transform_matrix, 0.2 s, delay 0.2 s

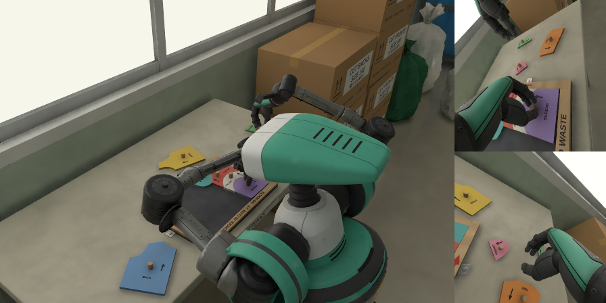R 482 -431 127, 0 0 -100, 94 -35 0, 23, tips 15 28 125, 23 65 125, 6 66 126, -10 40 66, -22 39 59. L 399 -230 40, 5 -2 -100, -60 80 -4, 11, tips 15 -33 125, 24 -58 125, 6 -59 126, -10 -43 57, -22 -42 52. Base. Camera -188 719 891, 48 -68 -55, -81 -59 1
right matrix: 0.346 0.938 -0.001 0.482 0.938 -0.346 0.004 -0.431 0.003 -0.002 -1.000 0.127; gripper: 0.023; thumb: 0.015 0.028 0.125; index: 0.023 0.065 0.125; middle: 0.006 0.066 0.126; ring: -0.010 0.040 0.066; little: -0.022 0.039 0.059
left matrix: -0.802 -0.595 0.046 0.399 -0.596 0.803 -0.017 -0.230 -0.027 -0.041 -0.999 0.040; gripper: 0.011; thumb: 0.015 -0.033 0.125; index: 0.024 -0.058 0.125; middle: 0.006 -0.059 0.126; ring: -0.010 -0.043 0.057; little: -0.022 -0.042 0.052
base: 0.000 0.000 0.000

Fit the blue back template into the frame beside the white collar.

right ring: -0.010 0.041 0.065; little: -0.021 0.039 0.059
left matrix: -0.821 -0.570 0.039 0.410 -0.571 0.821 -0.022 -0.210 -0.020 -0.040 -0.999 0.070; gripper: 0.023; thumb: 0.015 -0.028 0.125; index: 0.023 -0.065 0.125; middle: 0.006 -0.066 0.125; ring: -0.010 -0.041 0.061; little: -0.021 -0.040 0.057
